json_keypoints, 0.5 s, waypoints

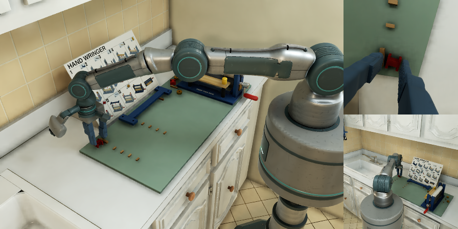R 795 99 45, 0 0 -100, 46 89 0, 34. Base. Camera 290 936 852, 18 -78 -60, -98 -22 -2
{"arm": {"points": [795.1, 99.3, 165.3, 782.3, 75.0, 45.3, 807.3, 123.1, 45.2]}, "base": [0.0, 0.0, 0.000]}

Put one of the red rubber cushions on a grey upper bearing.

{"arm": {"points": [794.5, 97.2, 149.8, 781.9, 73.0, 29.9, 806.9, 121.0, 29.8]}, "base": [0.2, 0.1, 0.000]}
